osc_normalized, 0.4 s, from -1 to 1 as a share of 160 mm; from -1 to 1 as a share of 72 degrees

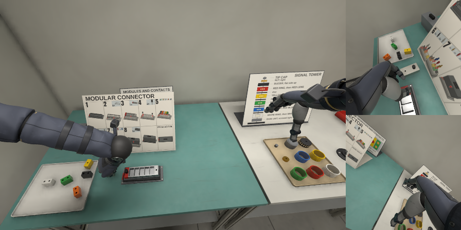R 408 -365 336, 0 0 -100, 100 0 0, 96, tips 15 -12 123, 21 106 124, 4 106 125, -13 107 122, -28 104 102. L 465 187 91, 34 -20 -92, 11 -96 25, 14, tips 16 -26 125, 15 -67 125, 6 -44 70, -10 -41 63, -22 -40 56. Base. Head -6 43. Camera 133 -9 654, 73 -7 -68, -10 -99 0

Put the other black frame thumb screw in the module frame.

[0.000, 0.000, 0.000, 0.000, 0.000, 0.000, -1.00, 0.000, 0.000, 0.000, 0.000, 0.000, 0.000, 0.000, 0.000, 0.000, 0.000, 0.000, 0.000, 0.000, 0.000, 0.000, 0.084, 0.102, -0.006, -0.066, 0.136, 0.361, 0.69, 0.000, 0.000, 0.000, 0.000, 0.000, 0.000, 0.001, 0.000, 0.016, 0.000, 0.004, 0.009, -0.001, -0.002, 0.007, 0.000, 0.000, 0.000, 0.000, 0.000]
